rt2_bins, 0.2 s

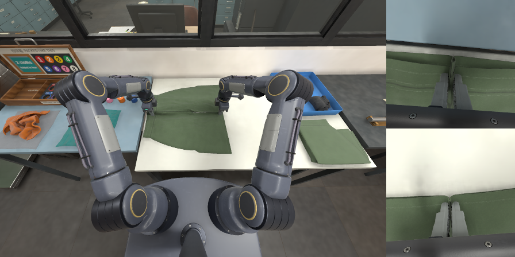R 583 -169 795, 0 0 -100, -100 -1 0, 4. L 578 251 796, 0 0 -100, 100 2 0, 8. Base. Head 0 58. Camera 42 0 1473, 53 0 -85, 0 -100 0

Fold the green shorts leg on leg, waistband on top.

0 128 127 135 128 128 128 255 128 128 136 128 128 128 236 128 128 128 128 128
